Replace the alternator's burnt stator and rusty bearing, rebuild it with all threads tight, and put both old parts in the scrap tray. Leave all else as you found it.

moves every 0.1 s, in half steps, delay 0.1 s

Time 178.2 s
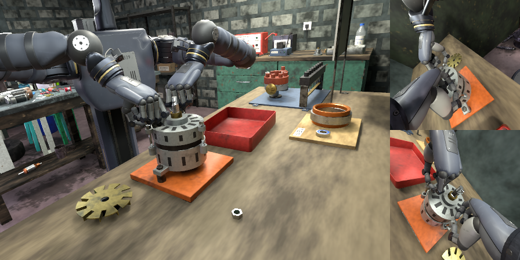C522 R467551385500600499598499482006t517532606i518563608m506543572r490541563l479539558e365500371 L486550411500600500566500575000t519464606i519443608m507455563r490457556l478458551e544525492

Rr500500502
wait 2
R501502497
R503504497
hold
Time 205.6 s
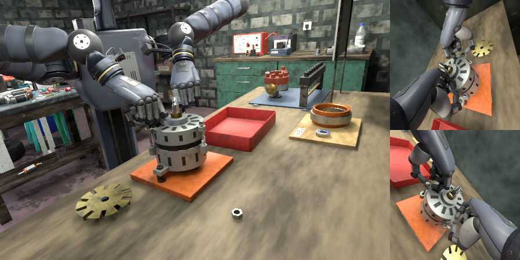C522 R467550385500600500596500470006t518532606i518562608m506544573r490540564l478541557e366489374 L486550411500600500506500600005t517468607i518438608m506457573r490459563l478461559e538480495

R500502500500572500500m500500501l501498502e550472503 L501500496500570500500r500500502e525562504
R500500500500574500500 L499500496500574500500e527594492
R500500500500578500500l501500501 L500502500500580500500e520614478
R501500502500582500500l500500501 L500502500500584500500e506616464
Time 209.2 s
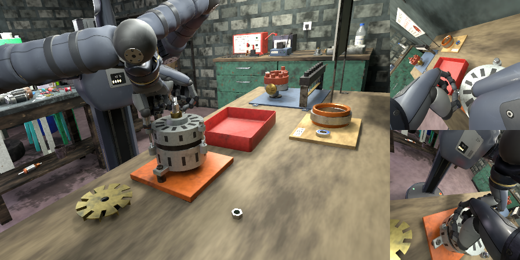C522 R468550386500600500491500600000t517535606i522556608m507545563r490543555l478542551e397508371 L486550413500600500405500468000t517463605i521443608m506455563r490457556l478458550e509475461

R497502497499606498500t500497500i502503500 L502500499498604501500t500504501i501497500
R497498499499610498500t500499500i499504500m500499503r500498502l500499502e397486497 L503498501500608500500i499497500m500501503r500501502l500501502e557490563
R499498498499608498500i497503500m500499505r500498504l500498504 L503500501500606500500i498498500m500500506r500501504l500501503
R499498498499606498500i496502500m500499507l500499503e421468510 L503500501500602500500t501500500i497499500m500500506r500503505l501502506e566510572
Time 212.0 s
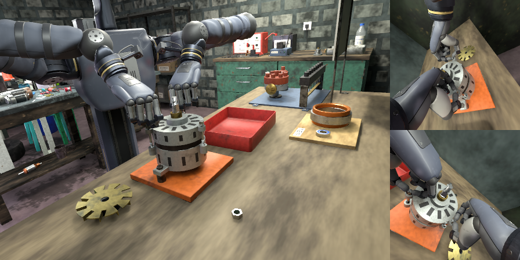C522 R466550385500600499586500449000t517536605i518557608m507544570r490540562l479539556e369489373 L487550411500600500528500596000t518465606i520443608m506457569r490460562l479460556e545497497

R499500504502424499500m500500497r500500497l500500498 L495500504500424500500m500500497l500500498
R499500504500424500500 L497500503500424500500i497510493m500500497r500499497l500500498
R499500504500420500500m500500497r500501498l500501498e506550487 L497500503502422499500e464470441
R499500504502418499500 L494500502502420499500t504489493m500499498r500499498l500499498
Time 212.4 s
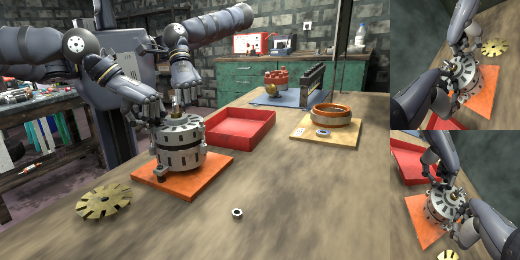C522 R467550384500600499600501504000t516537605i518557608m507544566r490540559l479540554e364494373 L487550412500600499471501596000t516464606i525445608m506456566r490460559l479459553e540491490

R498502505502412499500 L494500500502412499500
R498502505500402500500t503509496m500501498r499501499l500501499 L496500501502402499500t505489494i494509493m500499498r500499499e437482421
R498502505501396502500 L496500499502396499500
R498502505503392501500e592518496 L494500500502392499500e424472432
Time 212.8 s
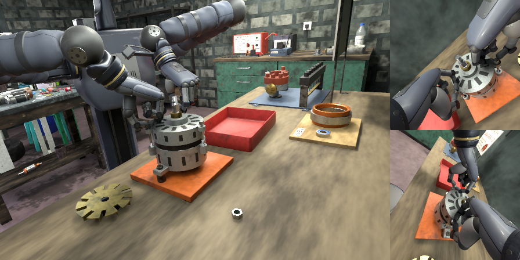C522 R468550385500600499576501564000t516537605i518557608m507544564r490541557l479541552e373504370 L487550412499600499419500558000t516464605i527446607m506455563r490458557l478458551e530486475

R496502506503390501500i503487492r500501499l500501499 L494500500502390499500t506490495i495510493r499499499e414448444
R493502505501390502500t503508496i502488493 L496500499504390499500e412448455
R493502505501418502500t502504498i501494497 L496500499504420501500t502495498i497507496e437468472
R494502502501462502500t501500500i501500500r500499501l500499501 L496500499503464501500t498499500i506503499r501501500
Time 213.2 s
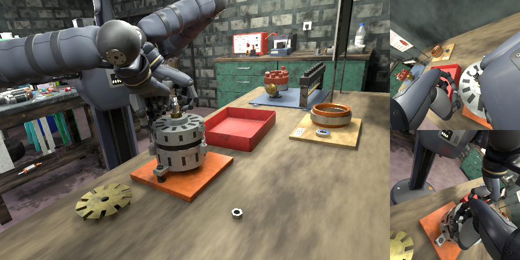C522 R468550386501600499506501600000t516537605i518557608m507545563r490542556l478542551e393506371 L486550412500600499402500481000t518465605i518444608m506455562r490457556l478458551e513477463

R493502498501518502500t501499500i500502500 L497500499500520500500t498501499i508501499
R495502498500570500500t500497501i499504500 L497502499500572500500t499503500i506499499
R495500498502600499500t500497500e404496488 L498500501500600500500t500503501i504497500e544482546
R497498499502610499500t500498500 L501498502500608500500t501501501i500495501m500501504r500500503l500501501
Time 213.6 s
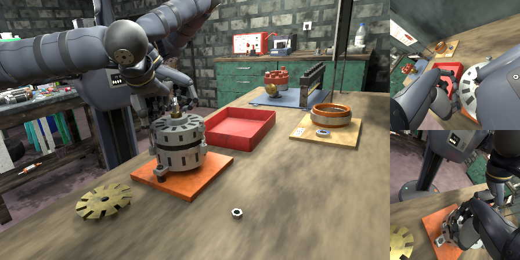C522 R468550385500600499514501599002t516535605i518559608m507545563r490541557l478541552e391507370 L486550412500600500400500490001t516466605i526445607m506455562r491458556l478458551e512475464

R498500501502610499500i500501500e403482501 L503498503500606500500i495495501m500502507r500501503l500502505e562496565
R500500500501606497500 L505500502500604500500t501500500i493496500m500502507r499501507l500501504
R500498500501598497500e433458514 L504500501500598500500i494498499m500500506e564516572
R498498501501588497500 L502500499500586500500i496499500m500499505l500500502
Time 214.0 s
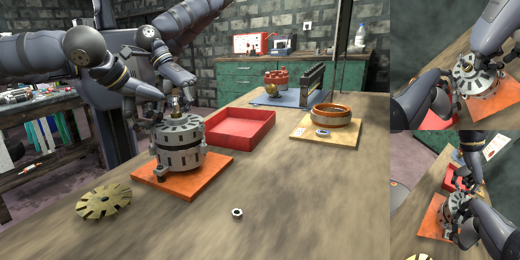C522 R467550385499600499581501558005t516533605i518562608m507545563r490541557l478541552e371503370 L486550412500600500424500565004t517467606i523439608m506457569r490459560l478460555e525474478

R498498501500580500500m500499505r500500503l501499502 L501500497500578500500i498500500r500500502
R498500501502578499500t501499501m500499506l501499504e488458513 L501500497500576500500i498500500r500500502l500500502e541526555
R498500501502576499500m500500507 L501502497501576502500m500500501r500500502e529514551
R498498501500576500500m499500506r500501504e517456511 L501500497501574502500l501500502
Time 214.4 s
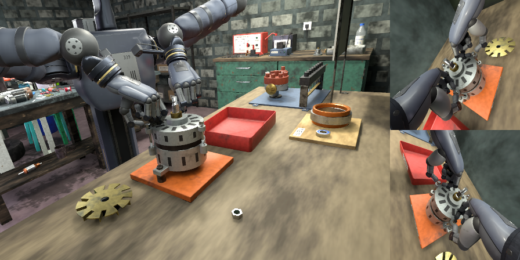C522 R467550385500600500600500499005t516533606i518562608m507544567r490541560l478540554e364493373 L486550412501600500477500597005t517467606i519438608m506456574r490460565l478460557e536479491

R498498501500574500500l500500502 L501498497498572501500
R500498500500572500500i500500499m500500502e540468505 L502500499498570501500
R500500500500572500500m500500501r500500502l500500502 L501500497500570500500l500501501e525558506
R500500500500574500500m500500501 L499500496500574500500e526592490
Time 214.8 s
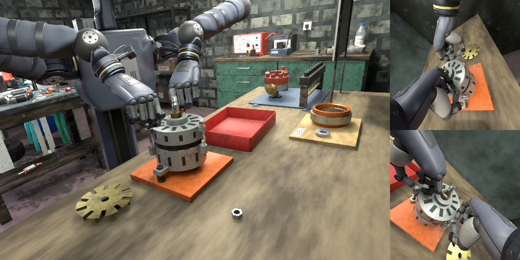C522 R466550385500600500585500447005t517532606i518562608m506543573r490542563l478540557e369485375 L486550411500600500531500595005t517467606i518438608m506457574r490460566l479460559e541484498

R501500502500578500500m500500501r500499501 L499502498500578500500e520610478
R501500502500582500500r500499501l500499501 L500502500500582500500e505612462
R501500502500592500500t501500500m500500501 L500502500500594500500e489592445
R499502503501596502500t500504500i500496500r500499501l501499501 L497502499500596500500t500496500i500504500
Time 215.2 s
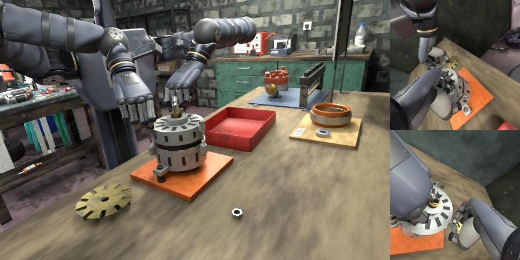C522 R466550385500600500542500409006t517532606i518562608m506543573r490541565l478540558e384479377 L486550411500600500578500563005t517467606i518438608m506457574r490460566l478461560e545506493

R499502503501562502500t500505500i500495500 L497500499498562501500i500505500
R501500502500514500500t500504500 L497498499498514501500
R498498501502458499500t501498500i501495500e461500493 L499498503499458498500i501505500
R499500498503416501500i500499500 L501500502501416497500t500501500i500502499
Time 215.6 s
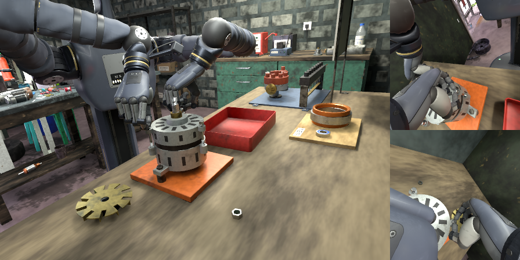C522 R466550386500600499500499400001t517535607i518558608m506543574r490540566l479539559e396478379 L486550411499600500597501524000t517464606i518442608m506457574r490460566l478461560e541513485

R499500498500406500500t501502497i501496497m500500499r500500499l500500499 L501500502500406500500t501497497i501506496m500500498r500500498l501500498e522452560
R500500500500412500500t501508496i502492495m500500497r500500497l500500498 L503500501500412500500t502492495i502509494m500500497r500500497
R501500502500416500500t501511494i502489493l501500497e420526491 L503498503500416500500t502490495i502509495m500500497r500500497l501499497
R501500504500416500500t501508496m500500497r500500497e431520497 L501498504498418501500t501489495i502511494m500500497r500500497
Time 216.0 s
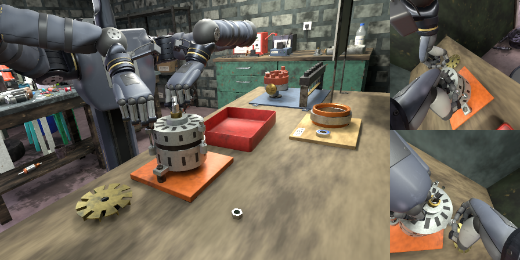C522 R466550385499600500559500419000t518536605i519557608m506543573r490540565l479539558e379482375 L486550411500600501564499577000t518465605i519443607m506457572r490460564l479461558e545504495

R501500504502418499500t500509496i502488494m500500497r500500497l501501497e442516500 L499498504498420501500m500500497r500500497l501500498e489446498
R501500504502422499500m500500497r500500497 L499500503500422500500m500500497r500500497l500500498
R501500504501426497500m500500497r500500497l500500498 L497500503500424500500m500500497r500500497l500500498
R501502504501426497500t501508496i503488493m500500497r500500497l500500498 L497500503500426500500e477472459
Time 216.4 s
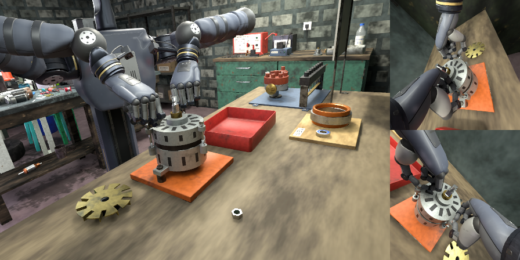C522 R467550385499600500595501467000t518537605i518558608m506543569r490540561l479540555e367486375 L487550411500600500509500600000t518464606i518444608m506456569r490460561l479460555e543494496

R499502504500426500500e495550487 L497500503500426500500m500500497r500499497l500499498
R499502504500424500500i500488492m500500497r500501498l500501498e512572481 L496500501502424499500
R499502504503420501500e524586479 L496500501503420501500
R499502503503410501500e544576482 L496500501503410501500m500499498r500499499l500499498
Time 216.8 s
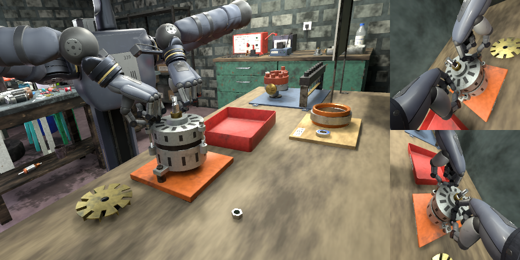C522 R467550385500600499597500523000t516537605i526555608m506543565r491540558l479540553e365497372 L487550412500600499454501589000t518464606i518443608m506456565r490459558l478459553e537488486

R499502503503398501500t504509495m500501499r499501499l500501499 L496500501502398499500
R499502503502392499500 L494500500502392499500e431488421
R499502503502390499500 L494502500502390499500m500499499r500499499e419462436
R499502503501390502500t505509495m500501499r500502499e600504506 L494502500502390499500e411446449
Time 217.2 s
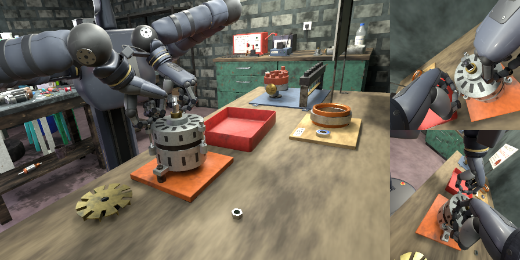C522 R468550385500600500557500582000t516537605i524556608m506544563r490541557l478541551e379508369 L486550412500600499407500536000t517464606i518443608m506455563r490458557l478458551e525485470

R497502503501396502500e597492514 L495500498502394499500e417454460
R496502501501432502500 L495500498503432501500e449476476
R498502501501474502500 L497500497501474502500
hold
